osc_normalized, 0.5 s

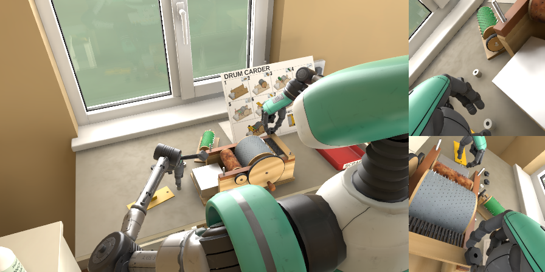R 603 -166 986, -1 0 -100, 26 97 -1, 6, tips 4 31 124, 26 62 126, 7 44 71, -9 40 63, -22 39 57. L 570 203 896, 0 3 -100, -96 27 1, 30, tips 15 -25 124, 23 -69 125, 6 -69 125, -10 -40 66, -21 -39 60. Base. Camera -216 330 1655, 77 -23 -59, -32 -95 -5

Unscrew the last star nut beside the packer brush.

[0.000, 0.000, 0.000, 0.000, 0.000, 0.000, 0.85, -0.054, -0.082, 0.013, 0.042, 0.078, 0.019, 0.000, 0.000, 0.000, 0.000, 0.000, 0.000, 0.000, 0.000, 0.000, 0.000, 0.000, 0.000, 0.000, 0.000, 0.000, 0.38, 0.000, 0.000, 0.000, 0.000, 0.000, 0.000, 0.000, 0.000, 0.000, 0.000, 0.000, 0.000, 0.000, 0.000, 0.000, 0.000, 0.000, 0.000]
